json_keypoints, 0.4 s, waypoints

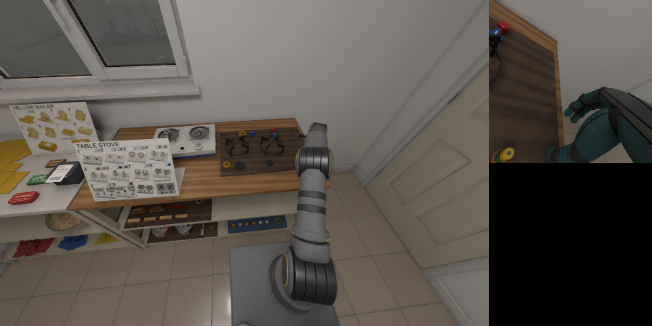R 634 -266 138, 0 1 -100, 81 -59 0, 46, tips 13 10 105, 20 69 105, 6 68 105. Base. Head -6 49. Camera 17 149 755, 66 -6 -75, -10 -100 0
{"arm": {"points": [634.1, -266.6, 258.2, 607.9, -246.6, 138.2, 661.0, -285.4, 138.2], "thumb": [12.8, 10.2, 104.6], "index": [19.9, 68.6, 105.3], "middle": [5.7, 68.5, 105.2]}, "base": [0.0, 0.0, 0.000], "head": [-0.099, 0.851]}

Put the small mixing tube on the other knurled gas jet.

{"arm": {"points": [634.6, -265.8, 258.0, 608.2, -245.7, 138.0, 662.0, -284.9, 138.0], "thumb": [13.0, 9.5, 104.6], "index": [20.0, 68.8, 105.3], "middle": [5.6, 68.7, 105.2]}, "base": [-19.0, -54.8, 0.000]}
